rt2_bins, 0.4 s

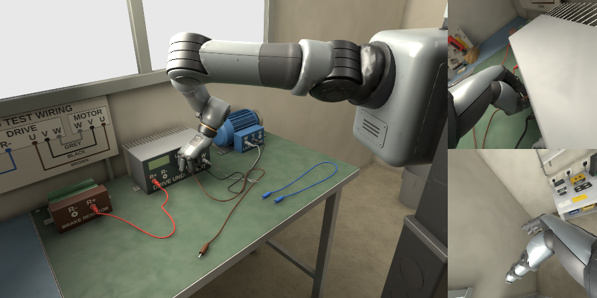R 451 -306 566, 76 52 -39, 42 -85 -32, 96, tips 17 -13 122, 29 106 123, 6 107 125, -18 107 121. L 387 528 52, 10 5 -99, 59 -81 2, 7, tips 17 -35 123, 24 -58 124, 6 -57 123, -14 -43 56. Base. Camera -474 517 566, 88 -11 -46, -14 -99 -3

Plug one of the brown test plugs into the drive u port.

0 128 128 128 128 128 128 0 128 128 128 128 128 128 128 128 128 128 128 128 132 130 128 128 128 128 255 128 125 127 128 130 127 128 129 127 128 128 128 128 128 128
